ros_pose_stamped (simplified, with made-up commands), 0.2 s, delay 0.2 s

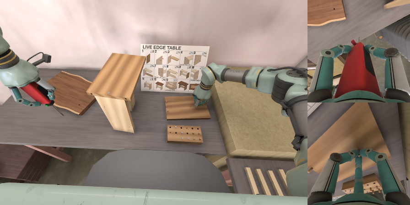R 570 -244 907, 0 0 -100, -87 -49 0, 3, tips 0 -9 146, 9 5 146, -8 5 146. L 388 428 1160, 0 -1 -100, -1 -100 1, 39, tips 0 25 145, 20 -16 146, -30 -10 146. Base. Head 2 53. Camera 101 5 1525, 60 2 -80, 4 -100 0
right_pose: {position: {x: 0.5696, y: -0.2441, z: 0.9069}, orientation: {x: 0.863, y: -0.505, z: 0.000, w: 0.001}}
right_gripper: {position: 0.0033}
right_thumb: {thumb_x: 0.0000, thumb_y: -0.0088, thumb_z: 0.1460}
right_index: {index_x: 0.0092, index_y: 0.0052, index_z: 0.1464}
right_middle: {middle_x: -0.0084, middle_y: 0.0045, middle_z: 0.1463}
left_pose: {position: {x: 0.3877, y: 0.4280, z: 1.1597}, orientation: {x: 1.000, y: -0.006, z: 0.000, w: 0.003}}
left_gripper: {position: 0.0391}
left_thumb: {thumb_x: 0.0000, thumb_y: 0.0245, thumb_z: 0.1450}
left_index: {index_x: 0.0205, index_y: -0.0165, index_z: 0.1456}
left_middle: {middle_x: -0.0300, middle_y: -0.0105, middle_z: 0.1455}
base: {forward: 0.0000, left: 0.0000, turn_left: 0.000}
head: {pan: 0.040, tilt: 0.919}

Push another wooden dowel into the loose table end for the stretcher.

right_pose: {position: {x: 0.5703, y: -0.2440, z: 0.9039}, orientation: {x: 0.863, y: -0.505, z: 0.001, w: 0.000}}
right_gripper: {position: 0.0000}
right_thumb: {thumb_x: 0.0000, thumb_y: -0.0078, thumb_z: 0.1449}
right_index: {index_x: 0.0069, index_y: 0.0042, index_z: 0.1452}
right_middle: {middle_x: -0.0066, middle_y: 0.0035, middle_z: 0.1453}
left_pose: {position: {x: 0.3877, y: 0.4279, z: 1.1607}, orientation: {x: 1.000, y: -0.006, z: 0.000, w: 0.003}}
left_gripper: {position: 0.0245}
left_thumb: {thumb_x: -0.0010, thumb_y: -0.0074, thumb_z: 0.1261}
left_index: {index_x: -0.0204, index_y: 0.0066, index_z: 0.1126}
left_middle: {middle_x: 0.0150, middle_y: 0.0124, middle_z: 0.1125}
